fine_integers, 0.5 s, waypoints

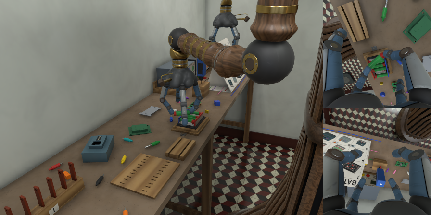R 399 -549 278, 0 0 -100, 53 85 0, 121, tips 0 -70 179, 70 0 179, 0 70 179, -70 0 179. L 425 -27 110, 0 1 -100, 86 51 0, 59, tips 0 38 179, 116 0 177, 0 -41 179, -123 0 175. Base. Camera 35 820 513, 46 -80 -39, -88 -47 -5
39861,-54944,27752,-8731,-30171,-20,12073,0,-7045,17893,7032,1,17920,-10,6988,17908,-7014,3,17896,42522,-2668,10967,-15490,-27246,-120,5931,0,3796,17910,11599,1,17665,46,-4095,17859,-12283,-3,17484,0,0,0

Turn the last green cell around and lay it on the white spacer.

39853,-54946,27750,-8733,-30170,-28,12106,0,-7092,17844,7023,1,17928,-10,7023,17911,-6981,3,17857,41803,-11542,9864,-21409,-22988,-35,4462,0,2986,17593,11588,0,17673,44,-2843,17395,-12937,-2,17021,8,-7,-1
